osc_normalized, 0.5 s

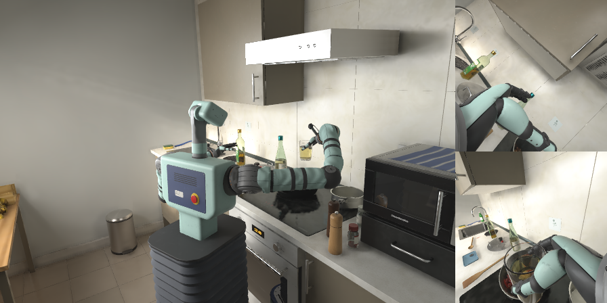R 562 -226 335, -8 76 -64, 100 10 -1, 58, tips 12 4 105, 17 74 107, 3 73 105. L 511 210 297, 43 -89 16, -89 -44 -7, 81, tips 13 10 103, 18 -89 104, 3 -89 105. Base. Camera -864 -907 741, 74 63 -26, 63 -77 -5

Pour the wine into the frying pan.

[0.212, 0.099, -0.201, 0.001, -0.004, -0.068, -0.06, 0.000, 0.000, 0.000, 0.000, 0.000, 0.000, 0.000, 0.000, 0.000, 0.003, -0.002, -0.002, 0.000, 0.000, 0.000, -1.00, 0.000, 0.000, 0.000, 0.000, 0.000, 0.000, 0.000, 0.000, 0.000, 0.000, 0.000, 0.000]
